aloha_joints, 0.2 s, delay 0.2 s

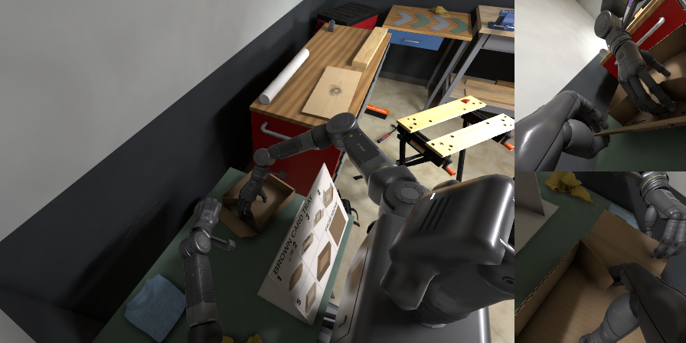R joints 79 56 -110 78 138 -51 -78, 438 -285 817, -16 8 -98, 27 96 4, 96, tips 15 -9 123, 21 106 124, 4 106 125, -13 107 122, -28 105 102. L joints 50 4 -59 66 76 -32 -47, 544 -168 884, 28 -43 -86, -21 85 -49, 6, tips 15 -36 124, 21 -56 125, 4 -58 125, -13 -64 121, -27 -62 109. Torso joints 327. Base. Camera 167 184 1689, 31 -57 -76, -89 -46 -2
[0.876, 0.068, -1.023, 1.151, 1.330, -0.557, -0.818, 0.06, 0.015, -0.036, 0.124, 0.021, -0.056, 0.125, 0.004, -0.058, 0.125, -0.013, -0.064, 0.121, -0.027, -0.062, 0.109, 1.374, 0.986, -1.915, 1.358, 2.409, -0.882, -1.356, 1.00, 0.015, -0.009, 0.123, 0.021, 0.106, 0.124, 0.004, 0.106, 0.125, -0.013, 0.107, 0.122, -0.028, 0.105, 0.102, 0.327, 0.000, 0.000, 0.000]

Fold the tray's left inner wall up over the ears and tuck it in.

[0.874, 0.068, -1.020, 1.148, 1.340, -0.557, -0.827, 0.00, 0.016, -0.041, 0.122, 0.021, -0.055, 0.125, 0.004, -0.058, 0.125, -0.013, -0.064, 0.121, -0.027, -0.060, 0.110, 1.417, 0.996, -1.916, 1.404, 2.376, -0.888, -1.286, 1.00, 0.015, -0.012, 0.123, 0.021, 0.106, 0.124, 0.004, 0.105, 0.125, -0.013, 0.107, 0.122, -0.028, 0.105, 0.101, 0.327, 0.000, 0.000, 0.000]
